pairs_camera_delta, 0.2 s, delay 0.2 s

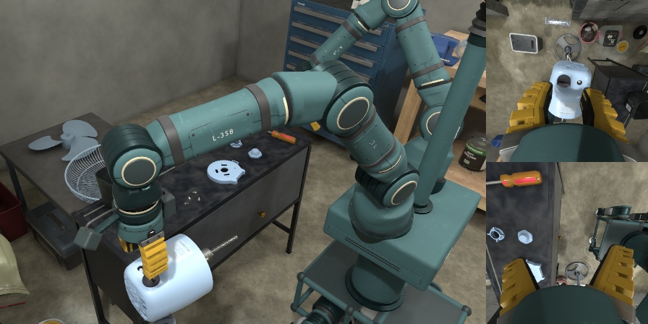R 199 -131 1445, -3 77 63, 90 30 -33, 87. L -161 150 661, -6 81 59, -66 -47 58, 43. Camera 1614, 6 -81 -59

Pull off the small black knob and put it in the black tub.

R: position x=+0 y=+0 z=+0 | L: position x=+2 y=+5 z=-3 rotation rx=-0.1 ry=+0.0 rz=+0.0 grip=-1
